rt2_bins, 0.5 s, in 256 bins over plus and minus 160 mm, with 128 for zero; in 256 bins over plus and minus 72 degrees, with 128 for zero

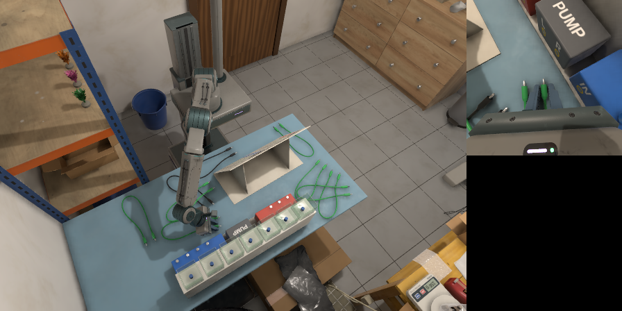R 630 -273 15, 21 46 -86, 91 -42 0, 17. Base. Camera 1020 -444 1266, -45 29 -84, 52 85 2

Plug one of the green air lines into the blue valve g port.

0 127 125 131 128 128 128 216 128 128 128
